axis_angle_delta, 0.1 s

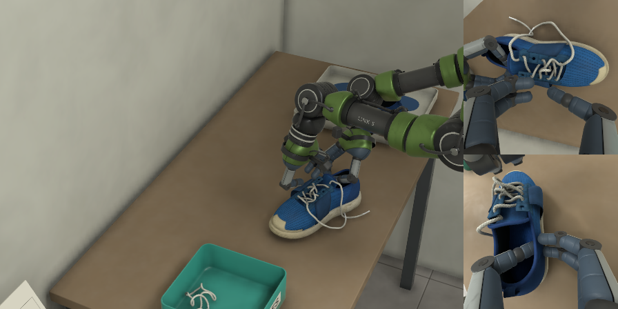R 486 15 54, 37 55 -75, 82 -57 -1, 1, tips 0 -11 128, 12 5 130, -12 9 132. L 512 101 110, -3 -34 -94, 38 86 -33, 19, tips 0 18 129, 12 -17 131, -12 -19 131. Base. Camera 23 1438 1213, 37 -72 -59, -89 -45 -1

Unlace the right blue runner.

right position: -0.3 -0.1 -0.6; rotation: 0.06 -0.92 0.38 1.4; gripper: 0.0; thumb: 0.0 1.5 -1.0; index: 0.0 -1.0 -0.7; middle: 0.0 -1.5 -1.0
left position: -0.5 -0.6 -2.0; rotation: 0.22 -0.76 0.61 5.5; gripper: 1.5; thumb: 0.0 -0.4 -0.1; index: 0.0 0.4 -0.2; middle: 0.0 0.3 -0.2
base: 0.0 0.0 0.0
